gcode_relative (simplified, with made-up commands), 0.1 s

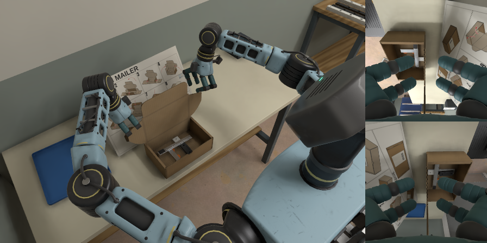R 593 -149 1007, -1 26 -97, -100 0 1, 29, tips 19 -22 109, 19 23 109, -19 23 109, -19 -23 109. L 592 147 1006, 0 -26 -97, 100 0 0, 30, tips 19 23 110, 19 -23 109, -19 -22 109, -19 23 109. Base. Camera -6 355 1720, 53 -38 -75, -60 -80 -2

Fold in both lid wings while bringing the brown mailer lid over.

T1 G91 G1 X1.0 Y2.1 Z-7.6 A0.0 B0.0 C0.0 S23.1
T1 M100 (thumb) 0.0 5.8 0.2
T1 M100 (index) 0.0 -5.3 0.4
T1 M100 (middle) 0.0 -4.7 0.1
T1 M100 (ring) 0.0 5.4 0.3
T2 G91 G1 X-0.3 Y-2.5 Z-7.5 A0.0 B0.0 C0.0 S23.4
T2 M100 (thumb) 0.0 -6.6 -1.1
T2 M100 (index) 0.0 5.2 -0.1
T2 M100 (middle) 0.0 4.9 -0.1
T2 M100 (ring) 0.0 -5.3 -0.1
